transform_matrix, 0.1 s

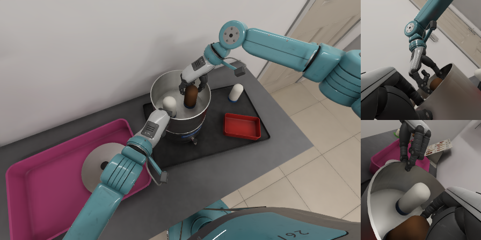R 546 -51 228, 0 0 -100, 8 100 0, 28, tips 15 18 124, 14 76 125, 6 45 63. L 457 63 240, 46 -40 -79, -60 52 -61, 0, tips 16 -40 123, 16 -55 125, 7 -45 63. Base. Camera 227 112 707, 41 -16 -90, -32 -95 2
right matrix: -0.997 0.082 -0.002 0.546 0.082 0.997 0.002 -0.051 0.003 0.002 -1.000 0.228; gripper: 0.028; thumb: 0.015 0.018 0.124; index: 0.014 0.076 0.125; middle: 0.006 0.045 0.063
left matrix: -0.660 -0.597 0.455 0.457 -0.751 0.524 -0.401 0.063 0.001 -0.607 -0.795 0.240; gripper: 0.000; thumb: 0.016 -0.040 0.123; index: 0.016 -0.055 0.125; middle: 0.007 -0.045 0.063
base: 0.000 0.000 0.000

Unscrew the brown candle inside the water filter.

right matrix: -0.998 0.065 -0.002 0.545 0.065 0.998 0.002 -0.050 0.003 0.002 -1.000 0.227; gripper: 0.027; thumb: 0.015 0.017 0.124; index: 0.015 0.077 0.125
left matrix: -0.661 -0.593 0.459 0.457 -0.751 0.522 -0.405 0.063 0.000 -0.613 -0.790 0.240; thumb: 0.018 -0.055 0.117; index: 0.019 -0.038 0.117
